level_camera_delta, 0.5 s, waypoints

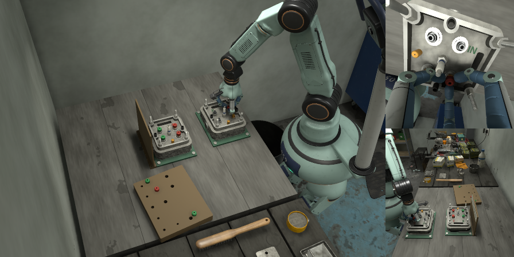R 159 1211 1261, 1 100 0, -10 0 99, 19, tips 0 -18 132, 16 9 132, -15 8 132. Base. Camera 1287, 0 73 69, 100 -1 0

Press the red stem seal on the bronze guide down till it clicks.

R499486500500500500502t500499501i501501501m499501500 B500500500
